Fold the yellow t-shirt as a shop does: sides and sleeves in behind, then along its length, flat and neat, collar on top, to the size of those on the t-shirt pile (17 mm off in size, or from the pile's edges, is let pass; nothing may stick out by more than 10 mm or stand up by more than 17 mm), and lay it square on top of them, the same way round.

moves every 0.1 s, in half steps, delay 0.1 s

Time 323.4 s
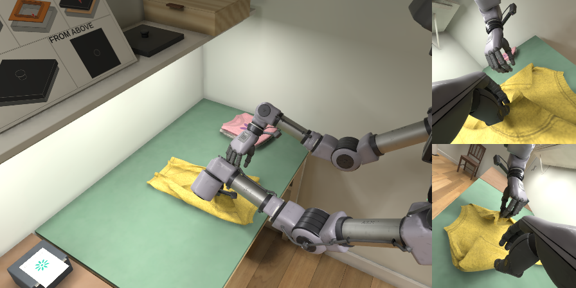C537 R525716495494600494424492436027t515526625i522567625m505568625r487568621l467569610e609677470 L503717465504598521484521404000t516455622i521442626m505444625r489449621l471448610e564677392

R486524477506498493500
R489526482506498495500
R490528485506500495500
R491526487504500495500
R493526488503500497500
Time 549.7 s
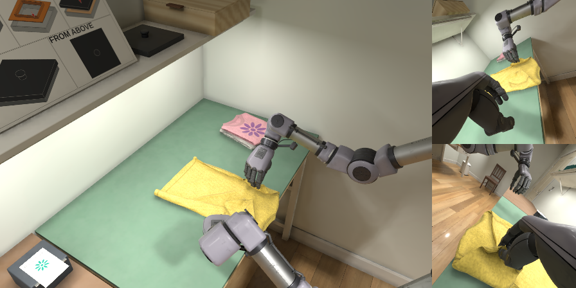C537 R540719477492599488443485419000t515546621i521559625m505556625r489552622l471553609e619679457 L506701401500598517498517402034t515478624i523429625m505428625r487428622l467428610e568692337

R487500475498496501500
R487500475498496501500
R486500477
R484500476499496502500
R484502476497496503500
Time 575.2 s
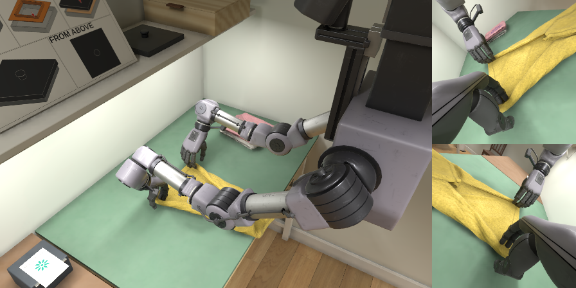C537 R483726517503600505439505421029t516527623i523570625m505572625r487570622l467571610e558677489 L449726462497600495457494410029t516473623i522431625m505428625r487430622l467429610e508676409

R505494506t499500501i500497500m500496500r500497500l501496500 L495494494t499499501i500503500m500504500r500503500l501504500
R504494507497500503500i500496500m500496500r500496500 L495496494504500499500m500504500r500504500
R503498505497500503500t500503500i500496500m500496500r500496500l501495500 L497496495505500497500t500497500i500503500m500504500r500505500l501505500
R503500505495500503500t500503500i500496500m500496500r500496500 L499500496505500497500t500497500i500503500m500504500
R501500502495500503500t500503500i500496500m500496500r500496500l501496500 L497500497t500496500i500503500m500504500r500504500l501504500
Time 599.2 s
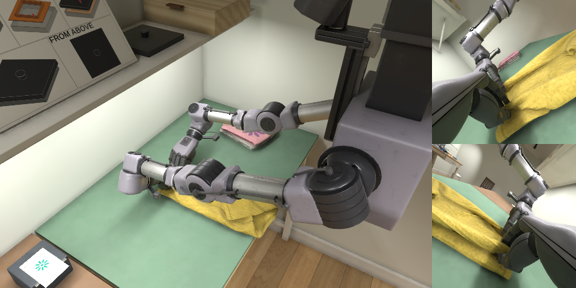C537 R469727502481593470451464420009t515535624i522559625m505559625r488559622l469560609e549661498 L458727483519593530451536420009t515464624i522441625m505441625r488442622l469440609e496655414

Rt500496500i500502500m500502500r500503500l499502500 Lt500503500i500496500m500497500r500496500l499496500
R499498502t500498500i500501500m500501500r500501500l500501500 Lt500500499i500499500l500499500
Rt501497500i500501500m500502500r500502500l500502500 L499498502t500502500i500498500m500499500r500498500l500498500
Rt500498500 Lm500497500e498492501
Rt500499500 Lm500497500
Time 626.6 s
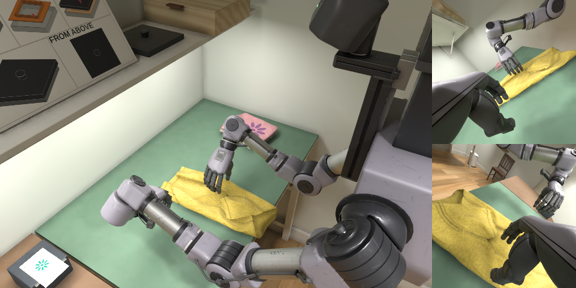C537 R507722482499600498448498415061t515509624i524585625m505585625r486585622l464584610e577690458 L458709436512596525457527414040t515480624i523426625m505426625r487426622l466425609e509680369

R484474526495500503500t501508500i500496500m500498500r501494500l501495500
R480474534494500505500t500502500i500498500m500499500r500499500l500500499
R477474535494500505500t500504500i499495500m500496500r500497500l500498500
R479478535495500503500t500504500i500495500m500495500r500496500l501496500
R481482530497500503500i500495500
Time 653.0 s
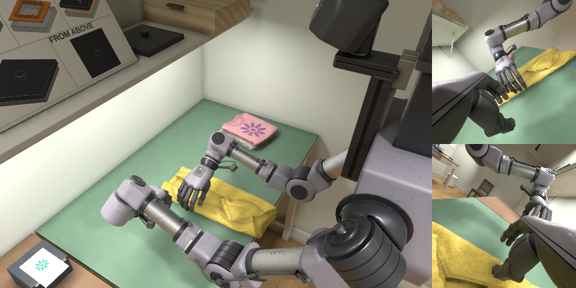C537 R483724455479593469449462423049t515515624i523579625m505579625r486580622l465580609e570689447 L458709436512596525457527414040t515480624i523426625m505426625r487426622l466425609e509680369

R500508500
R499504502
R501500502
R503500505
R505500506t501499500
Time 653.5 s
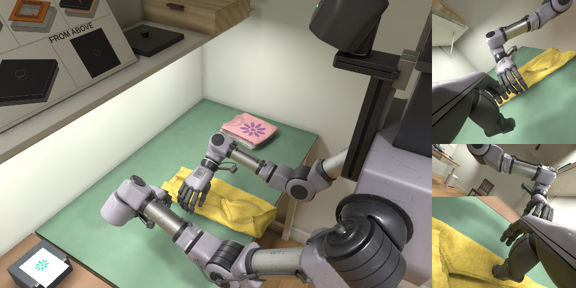C537 R483725455479593469449462423049t515515624i523579625m505579625r486580622l465580609e570689447 L458709436512596525457527414040t515480624i523426625m505426625r487426622l466425609e509680369

R506500508
R505500510
R505500510
R505500510
R507500511
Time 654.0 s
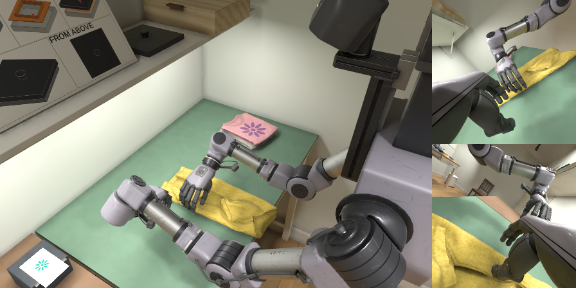C537 R485725458479593469449462423049t515515624i523579625m505579625r486580622l465580609e571690449 L458709436512596525457527414040t515480624i523426625m505426625r487426622l466425609e509680369

R507500511
R506500508
R505500506
Rt499500500
R501500502
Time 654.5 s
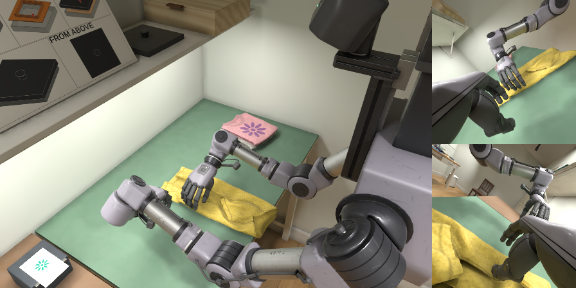C537 R486725460479593469449462423049t515515624i523579625m505579625r486580622l465580609e572690451 L458709436512596525457527414040t515480624i523426625m505426625r487426622l466425609e509680369

hold
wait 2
R501500502
hold
R503500505t500499500
R503500505
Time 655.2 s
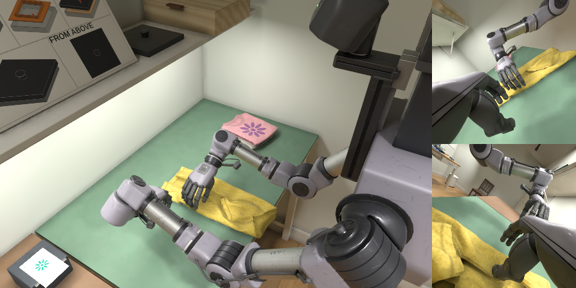C537 R486725460479593469449462423049t515515624i523579625m505579625r486580622l465580609e572690451 L458709436512596525457527414040t515480624i523426625m505426625r487426622l466425609e509680369

R503500505
R503500505
hold
R500496500 L498500501500498500500
R500492500 L494502505500494500500
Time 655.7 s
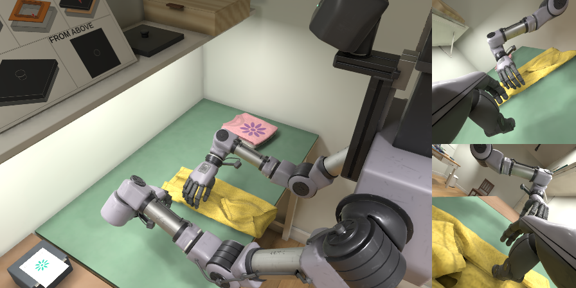C537 R487725462479593469449462423049t515515624i523579625m505579625r486580622l465580609e573690452 L458709436512596525457527414040t515480624i523426625m505426625r487426622l466425609e509680369

R500488500 L494502507498492501500
R499484502 L493502508498490501500
R499482502 L490502512498488501500t500501500i500499500m500499500r500499500
R497480503 L486504512498486501500
R496482505 L486504512498484501500
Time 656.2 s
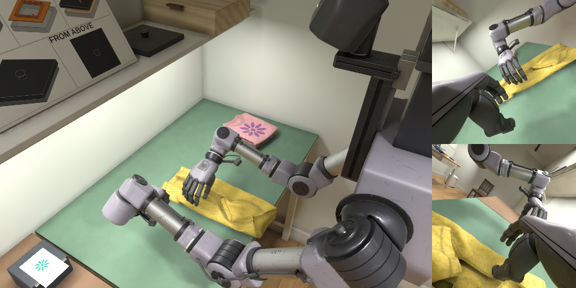C537 R487721462479593469449462423050t515514624i523579625m505579625r486580622l465580609e572689452 L455710438509597524465525410040t515481624i523426625m505426625r487425622l466425609e510680370

R491482510502506499500 L486504512498484501500
R486482512503512497500t500501500r500499500 L488504513498484501500
R478484518506518495500 L485504514498484501500
R472486523506522495500l500499500 L485504514496486501500
R469486528506524495500i500499500m500499500 L485504514496486501500
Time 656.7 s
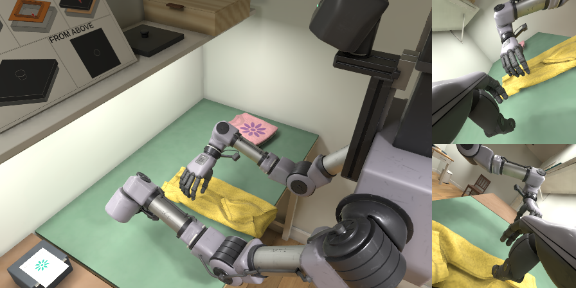C537 R484717465479594473442465426049t515515624i523579625m505579625r486579622l465580609e571688452 L452711441505597522477523405041t515481624i523425625m505425625r487425622l466425609e511680372

R466488530508526494500 L485504514498484501500t500501500m500499500l500499500
R465492525508528494500t500504500i500498500 L486504512498484501500
R465494521506526493500t500501500i500499500m500499500r500499500l500499500 L486504511498484501500
R467496519506524493500 L486502512496484501500
R469498520506522493500 L487504515496484501500i500499500r500499500
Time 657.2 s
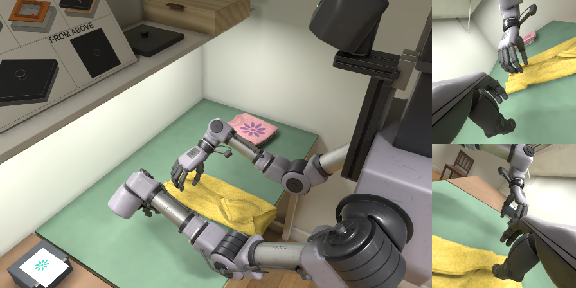C537 R475715472479596483424473441046t515517624i523577625m505578625r486579622l465579609e566685451 L448712445502598520491520402042t515482624i523425625m505424625r487425622l466424609e512679375

R470498518504522495500 L487504515498484501500
R470500518504522495500r500499500l500499500 L486504512498484501500
R468500516504520493500t500501500i500499500m500499500 L486504512496484499500
R466500515504520493500 L485504514496484499500
R468498516504520495500t501504500i500498500 L486502512498486501500
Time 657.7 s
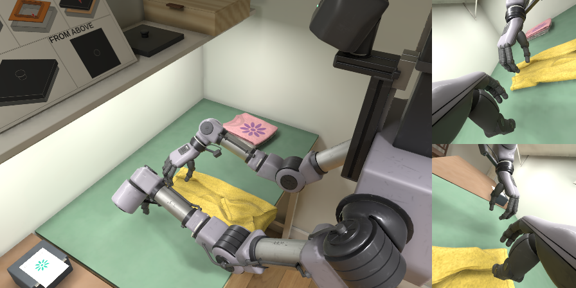C537 R466714478483598491411481458046t515516624i523577625m505577625r487577622l466577609e559680450 L443714449499599516507516402043t515482624i523424625m505424625r487424622l466424609e513676379

R473500513504518495500t500501500i500499500 L488502511498488501500
R476500510503514497500 L491504508498490499500
R481500507503512497500t500498500 L491502508498490499500
R488498505502508499500t500499500 L494502505
R493500502501504498500 L499502504
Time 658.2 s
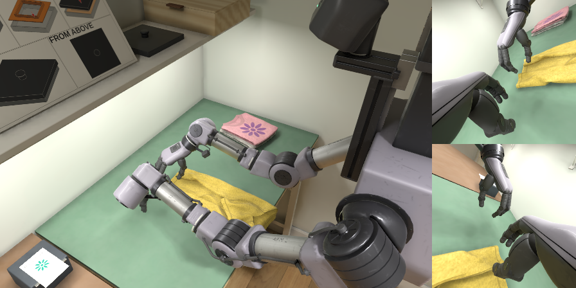C537 R460714481486599495406485470044t515518624i523576625m505577625r487577622l466577609e555676449 L440714451498599514517514402043t515482624i523424625m505424625r487424622l466424609e513675381

L499502502499498502500
R498500501
hold
hold
B500499500
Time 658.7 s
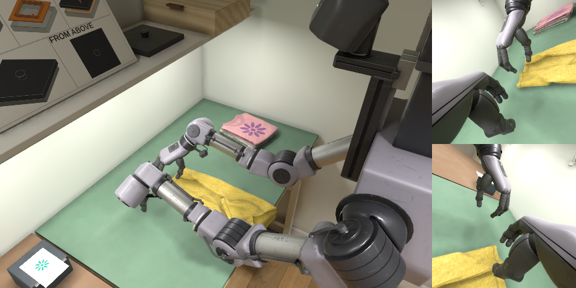C537 R459714481487599496405486471044t515517624i523576625m505577625r487577622l466577609e554675449 L440714451497599514518514403043t515482624i523424625m505424625r487424622l466424609e513675381

B501491500
B504476500
B506461500
L503498509 B507451500
B507450500
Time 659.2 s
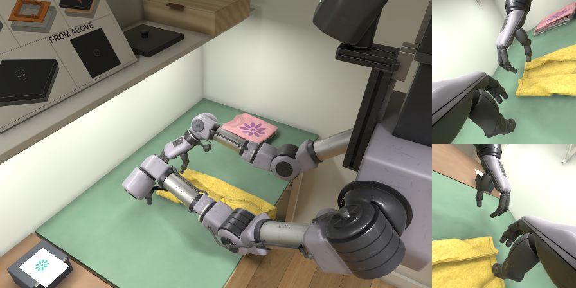C537 R464714495487599496405486471044t515517624i523576625m505577625r487577622l466577609e560675463 L446714465497599514518514403043t515482624i523424625m505424625r487424622l466424609e519675395

B506457500
B504470500
B502486500
hold
hold
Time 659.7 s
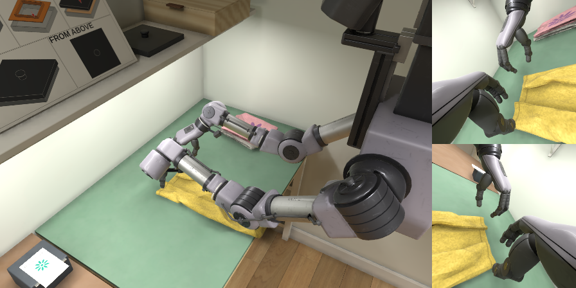C537 R470714509487599496405486471044t515517624i523576625m505577625r487577622l466577609e565675476 L452714479497599514518514403043t515482624i523424625m505424625r487424622l466424609e524675408

hold
hold
hold
hold
R498502499 L500502500
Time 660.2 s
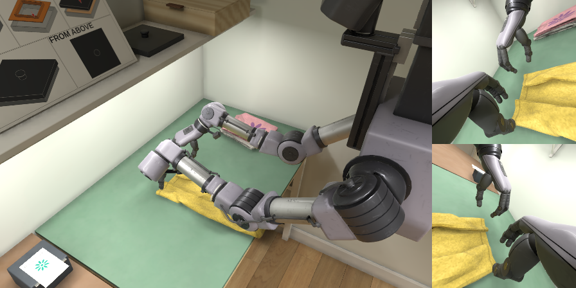C537 R470714507487599496405486471044t515517624i523576625m505577625r487577622l466577609e565675475 L451714477497599514518514403043t515482624i523424625m505424625r487424622l466424609e524675407

R498504499501502498500 L499504504498498499500t500501500i500499500m500499500r500499500l500499500
R494508498501506496500 L498508506496494499500
R490512499502508494500t500499500i500501500 L498512508494492498500
R488516498502510492500 L495518509492492498500
R490520499502510492500m500501500 L495520511492490498500t500501500r500499500l500499500
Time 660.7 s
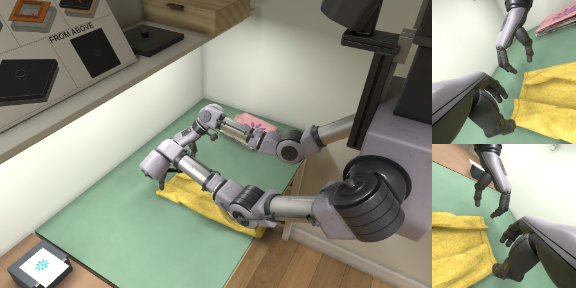C537 R468717507490599497404490476044t515517624i523576625m505577625r487577622l466577609e564673475 L451717479498599510523510403045t515483624i523423625m505423625r487423622l466423609e524673409

R488522497502510492500 L497522512492490500500
R490522497502508492500 L499522510490492499500
R490522497502506492500 L500522508490494497500
R492520498502504492500 L498520506494496498500
R497520497502502494500 L499520504494498498500
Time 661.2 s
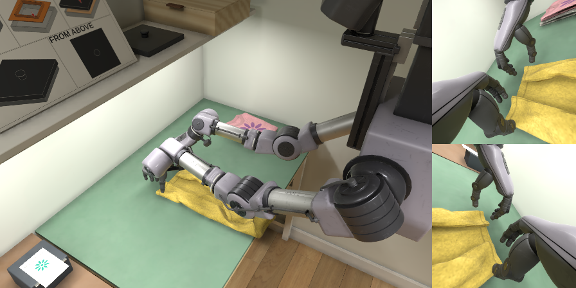C537 R466722507498600499402498483046t515517624i523577625m505578625r487577622l466577609e560669474 L450722481500600502530502405045t515483624i523423625m505423625r486422622l465422609e523668413

R499520498502500494500 L501520504494500498500
R498518499502500494500 L501518504494500498500
R498516499501500496500 L501516502
R501514498501500496500 L500512500496500499500
R501512498 L501512498
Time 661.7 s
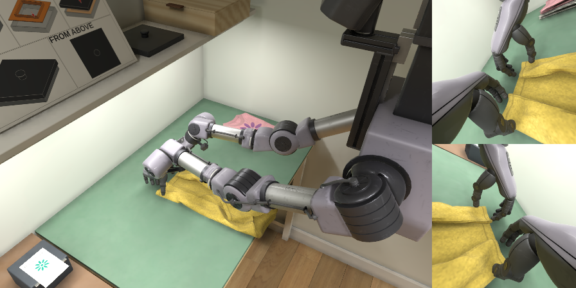C537 R465727506503600500401503483046t515517624i523577625m505578625r487577622l466577609e557664475 L450728482501600498530497405045t515483624i523423625m505423625r486422622l465422609e520663415

R498506499 L498506499
R499504502 L500506500
hold
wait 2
R500500500
hold
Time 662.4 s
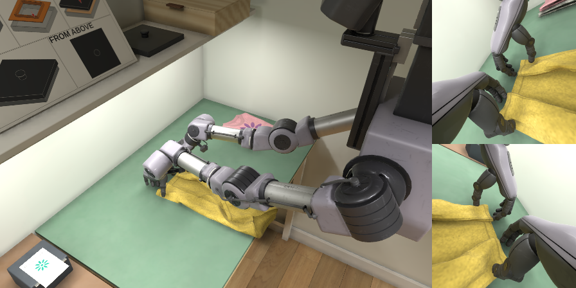C537 R466729506503600501401504483046t515517624i523577625m505578625r487577622l466577609e556663475 L450729482501600497530496405045t515483624i523423625m505423625r486422622l465422609e519661415

Rt500501500r500498500l500498500 Lt500498500i500501500m500501500r500504500l501503500
R502500501501500498500t500505500i500497500m500499500r500494500l501495500 L501500498t501493500i500503500m500502500r501507500l501506500
Rt500501500i500499500r500498500l500498500 Lt501486498i499507499m500504499
R502500501t500503500i500497500m500496500r500498500l500499500 L501500496498500499500t502479496i499511498m500506499l501504500
R504500501t500507499i500496499m500498499r500497500l501497500 Lt502478494i499513497m500508498r500504500l501504500
Rt500501500i500499500m500499500r500498500l500498500 L501500498t501486496i499509498r500504500l501505500
R504502499t500502500i500497500m500497500r500497500l501496500 L503500497t500494499m500506500r501506500l501506500
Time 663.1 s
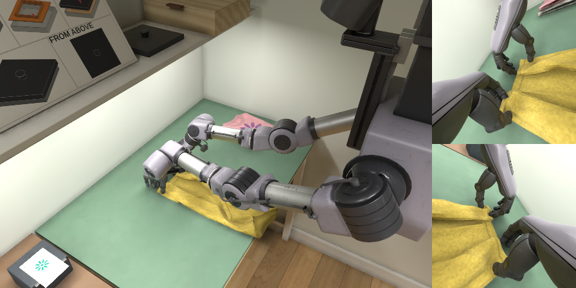C537 R466729507504600501401504483037t515522624i523573625m505575625r487572622l467573609e557664475 L451729481502600496530495405012t517461620i522436623m505431624r487431622l467430609e519662415

Rt500502501i500497501m500496501 Lt499503502i500501501m500503501l501505500
R504502499i500496500r500496500l501496500 L501500498r500504500l501504500
R504500501t500504500i500496500m500495500 L501500498t499504502m500502500r500504500l501504500
Rt500505500i500495500m500495500r500496500l501497500 L501500496r500504500
R504500501501500498500t500505499i500497499m500499499r500496500l501496500 L501502496498500499500t500503501l501503500
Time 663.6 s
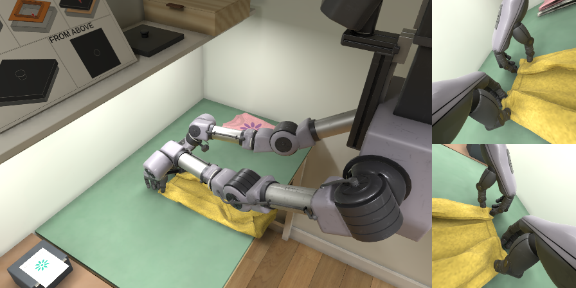C537 R467729507504600501402504483030t515524625i522569625m505570625r487568622l467569609e558665475 L451729480502600496530496405010t516461621i522438624m505435624r488437622l468436609e520664414

Rt501516496i499492498m500497499r500496500l501496500 L501500496t500499500i500502500m500502500r500502500
R502500501t503526491i499487496m500493498r500496500l501496500 Lt500498500
Rt503526490i499486496m500492498 Lt501492497i500505499m500503499r500501500
R502500499i499490497m500493498r500497500l500498500 L501500498t501490497i500506499m500504499r500502500l500501500
R502500501t501512495i499491497m500495499r500497500l501497500 L501500498498500499500t501489496i499506498m500504499l500502500
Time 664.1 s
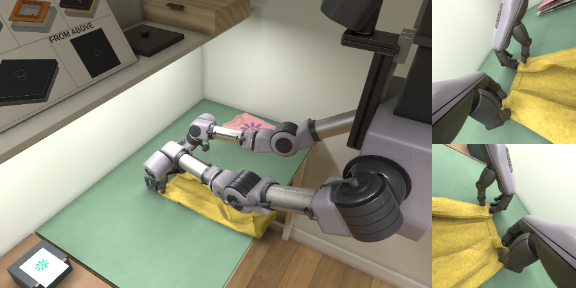C537 R468729507505600501402505483001t516545619i522559623m505562624r488563622l469563609e558666475 L451729479502600495530495405006t516461622i522441624m505438624r488440622l469439609e520664414

R502500501499500498500r500497500 L501500496
R504500501t502512495i499489497m500495499r500497500l501497500 Lt502485494i499510497m500505499r500502500l500502500
R504498501501500498500t502513494i499488496r500497500l501497500 L501500496498500499500t502484493i499511497
Rt502514494i499487496m500494498 Lt502484493i499512496m500505499r500502500l500502500
Rr500498500l500498500 L501500498t502483492i499513495m500505498r500502500l500502500
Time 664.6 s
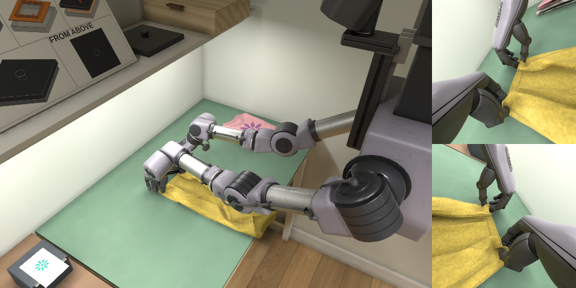C537 R469729507507600501402507483000t516546619i522559624m505560624r488558622l469559609e558666475 L451729479502600494530493405000t516456621i521441624m505442623r488443622l470442609e521665414

R500500500501500498500t502515493 Lt503482492i499514495m500505498r500502500l501502500
Rt502516493i499486495m500494498r500498500l500498500 Lm500505498r500502500
Ll500501500
Ri499485495r500498500 Lt503481491i499515494m500506498r500502500l500502500
Rt502516492m500493497l500499500
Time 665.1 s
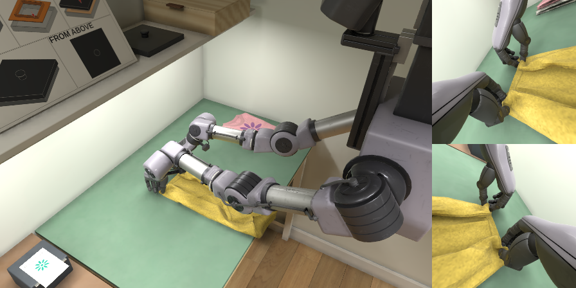C537 R469729507508600501402508483000t516546620i521559625m505559624r489555622l470556609e558665474 L451729478502600493530493405000t516455621i521441625m505443624r489446622l470445609e521665414

Rt502517492i499484494r500498500l500499500 Li499516494
Rl500498500 Lm500506498
Rm500493498
Lt503480490m500507497r500501500l500501500
Ri499484494 Li499516494
R502500501499500502500t502518491m500493497r500499500l500499500
R502496501i499483494 L501496498
R502492499499500504500 L502492499504500501500
R502488499498498506500t502519491 L502488499506502502500
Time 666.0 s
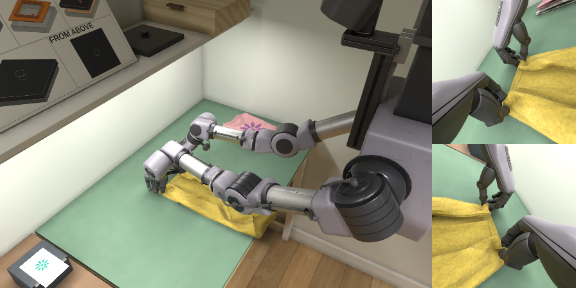C537 R469728507506600501402506483000t516546621i521558626m505557625r489553622l471554609e558666474 L451728478502600494530493405000t515456621i521442625m505445624r489448622l471447609e521665414

R503484497500498508500m500493497r500499500 L503484497508502502500
R502478499498498512500 L503478497512502503500
R506474495496498513500i499483493l500499500 L506474495513504504500
R509472498497498512500t503520490m500492497 L506472495513504504500
R509472498498496512500 L506472495512504503500
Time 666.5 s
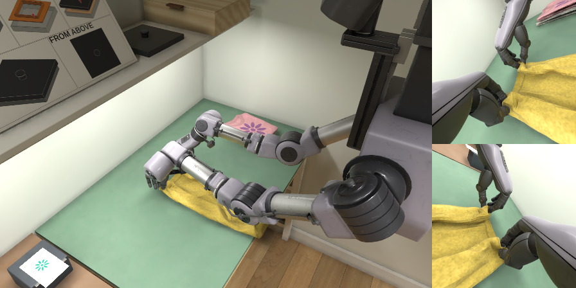C537 R470722506496600499402496482000t516546621i521558626m505557625r489552622l471553609e563673472 L452722478499600504528504404000t515456621i521442625m505445624r489448622l471447609e525672411

R507472498498496514500 L506472493512502503500i499517493
R510472495496496513500r500499500 L508472494514502502500
R510472495497496512500i499482493 L511472493512504502500
R510472495497496512500 L511472493512504503500
R512470495497496512500 L511472493512504503500
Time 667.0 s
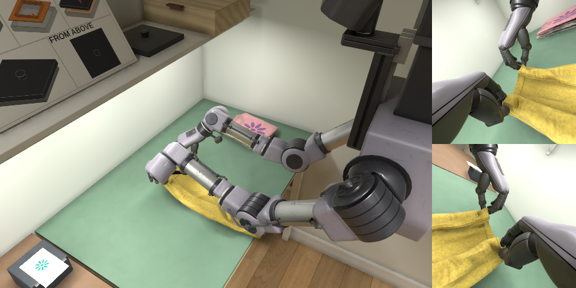C537 R472715505485599497404484478000t516546621i521558626m505556625r489551622l471553609e568679470 L455714477496599515525516404000t515455621i521442625m505445624r489448622l471447609e529679407

R516472494497496512500l500499500 L513472491512504502500
R515472492497498512500 L513472491512504502500
R515474492497498512500 L514472489512504503500
R515474492497496512500 L515474490512504503500
R516474494496496513500 L515476490514504502500
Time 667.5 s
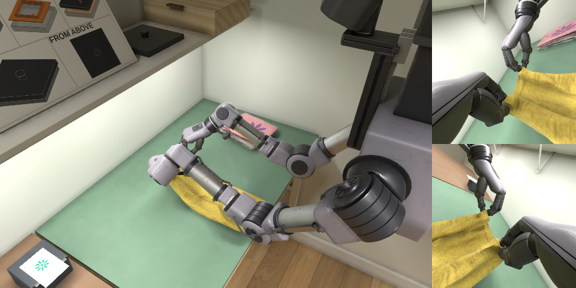C537 R475707503474596493407473476000t516546621i521558626m505556625r489551622l471552609e573684469 L458707474494596526521527406000t515455621i521442625m505445624r489448622l471447609e533684404

R516476494496496513500 L514476489514504502500
R517478491497496512500 L514476489512504502500
R517478491497496512500 L515478490512504502500
R519478491496496513500 L518478489514504502500
R521480492494496513500 L520480487514504502500
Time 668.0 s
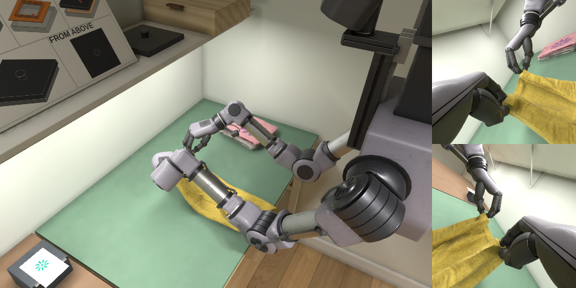C537 R479700501463592489412461474000t516546621i521558626m505556625r489551622l471552609e578689468 L462700472492592538517539409000t515455621i521442625m505445624r489448622l471447609e536688399

R522480490494496513500 L520480487512504502500
R522480490497496512500 L519480487512504502500
R521482492497496512500 L519482487512504502500
R519486491495496511500 L518486489512504502500
R517488492495496509500 L517486491510504501500
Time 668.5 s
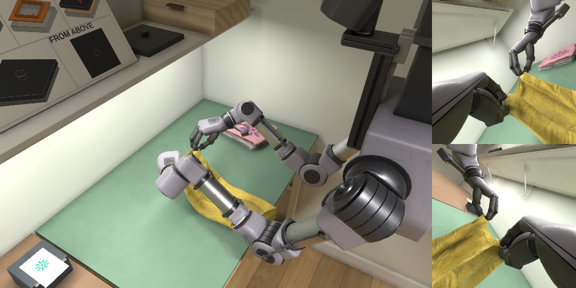C537 R485695498453587484418451472000t516546621i521558626m505556625r489551622l471552609e585693468 L467695469492587549513549414000t515455621i521442625m505445624r489448622l471447609e540693394

R513490491498498508500 L513490491508502500500
R510492495498498506500 L508494494506502500500
R507496496 L506496495
hold
R500500500499500502500
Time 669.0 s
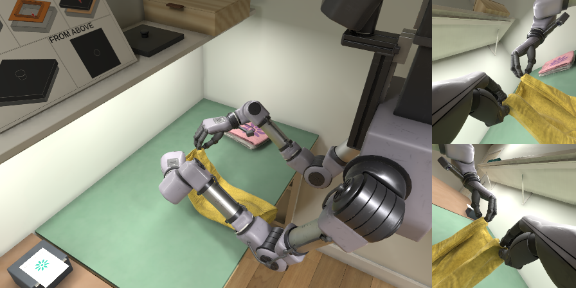C537 R488692496449584482421446472000t515546621i521558626m505556625r489551622l471552609e589695468 L470692468493584554511554417000t515455621i521442625m505445624r489448622l471447609e542695391

hold
R500500500
hold
hold
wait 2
B495500500
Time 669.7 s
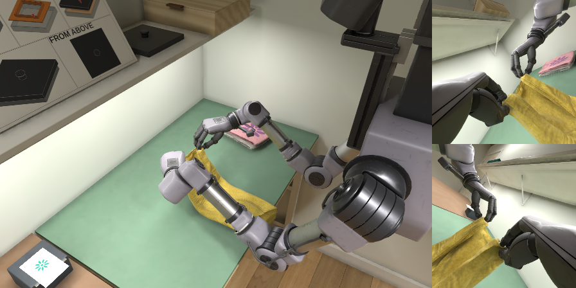C537 R488692496448584482421445472000t515546621i521558626m505556625r489551622l471552609e589695468 L470692468493584554511554417000t515455621i521442625m505445624r489448622l471447609e542695391

B484500499
B470500499
B457500498
B448499498
B441499498
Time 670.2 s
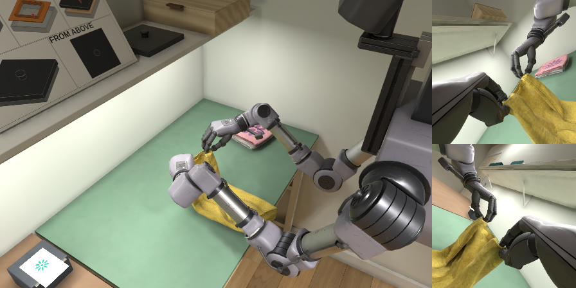C537 R498692491448584482421445472000t515546621i521558626m505556625r489551622l471552609e599695462 L480692462493584554511554416000t515455621i521442625m505445624r489448622l471447609e551695385

B437499498
Lr500501500 B437499498
B441499498
L497498503502500501500 B446499498
B454499498
